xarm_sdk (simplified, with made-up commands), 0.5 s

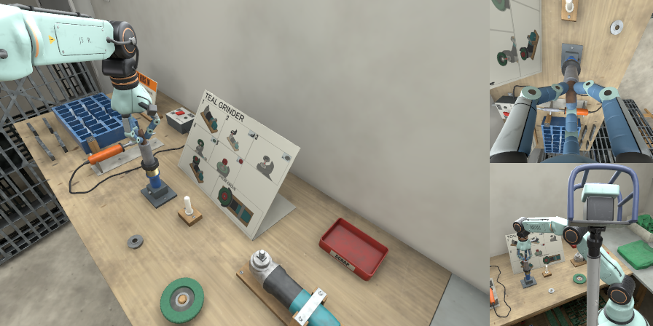R 496 351 240, 0 1 -100, -91 41 0, 10, tips 0 -13 145, 11 6 145, -11 7 145. Base. Camera 277 -270 664, 54 53 -66, 71 -70 1
arm.set_servo_cartesian([496.5, 350.9, 239.7, 179.9, 0.4, -114.3])
arm.set_gripper_position(60)
arm.move_thumb(0.0, -13.3, 144.8)
arm.move_index(10.9, 6.3, 144.7)
arm.move_middle(-11.2, 6.8, 144.7)
base.move(0.0, 0.0, 0.0)

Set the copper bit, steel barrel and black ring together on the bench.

arm.set_servo_cartesian([489.6, 351.1, 303.6, 179.9, 0.4, -114.1])
arm.set_gripper_position(163)
arm.move_thumb(0.0, 13.9, 126.5)
arm.move_index(-21.9, -13.6, 113.8)
arm.move_middle(21.6, -13.1, 114.8)
base.move(0.0, -0.1, 0.0)
